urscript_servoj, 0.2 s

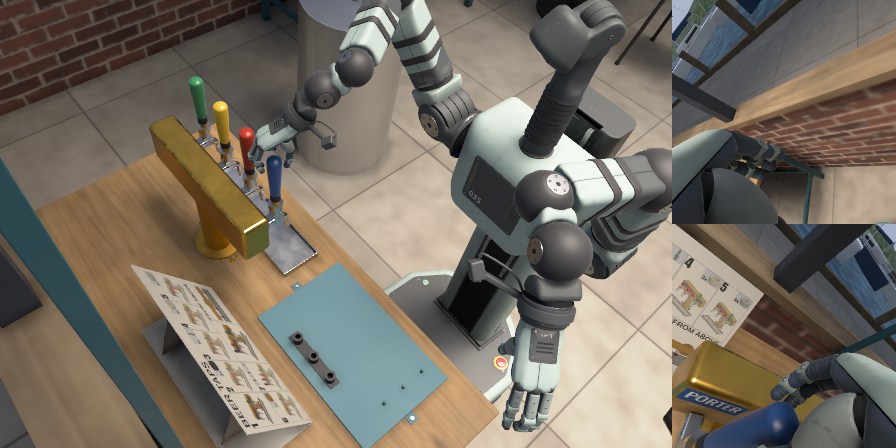R joints 170 36 28 116 61 -13 -7, 467 -309 379, 0 0 -100, 91 -42 0, 38, tips 13 14 105, 20 65 105, 5 64 105, -8 34 54. L joints 165 5 18 70 75 -46 -14, 497 302 543, 1 0 -100, -66 -75 0, 81, tips 13 10 103, 18 -89 104, 3 -89 105, -11 -90 102. Torso joints 691. Base. Camera 862 337 1237, -39 -43 -81, -80 60 7
servoj([2.9710, 0.6320, 0.4803, 2.0261, 1.0725, -0.2337, -0.1165]) # right
rq_move(134) # right
set_thumb([0.013, 0.014, 0.105]) # right
set_index([0.020, 0.065, 0.105]) # right
set_middle([0.005, 0.064, 0.105]) # right
set_ring([-0.008, 0.034, 0.054]) # right
servoj([2.8820, 0.0877, 0.3158, 1.2297, 1.3103, -0.8089, -0.2431]) # left
rq_move(0) # left
set_thumb([0.013, 0.010, 0.103]) # left
set_index([0.018, -0.089, 0.104]) # left
set_middle([0.003, -0.089, 0.105]) # left
set_ring([-0.011, -0.090, 0.102]) # left
set_torso([0.691])
set_base([0.000, 0.000, 0.0000])

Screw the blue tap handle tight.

servoj([2.9486, 0.9191, 0.5972, 1.9812, 1.0678, -0.2632, -0.6856]) # right
rq_move(135) # right
set_index([0.019, 0.065, 0.105]) # right
set_ring([-0.008, 0.034, 0.055]) # right
servoj([2.8826, 0.0894, 0.3167, 1.2318, 1.3099, -0.8065, -0.2420]) # left
set_base([0.000, 0.000, -0.0001])
